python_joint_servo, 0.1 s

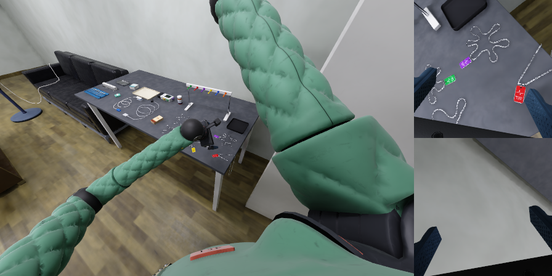R joints 112 -2 70 45 100 96 136, 987 -593 704, 41 -15 -90, 4 99 -15, 110. L joints 48 14 -67 120 -146 78 -17, 607 -236 145, 38 -58 -72, -86 6 -50, 110. Torso joints 689. Camera 142 -31 649, 66 -25 -71, -35 -94 0
right.servo_j([1.952, -0.029, 1.213, 0.791, 1.748, 1.676, 2.372])
right.gripper.move(0.110)
left.servo_j([0.845, 0.247, -1.165, 2.091, -2.545, 1.364, -0.300])
left.gripper.move(0.110)
torso.move(0.689)

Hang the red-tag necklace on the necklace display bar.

right.servo_j([2.001, 0.052, 1.214, 0.585, 1.763, 1.621, 2.487])
left.servo_j([0.840, 0.196, -1.238, 2.046, -2.573, 1.380, -0.336])
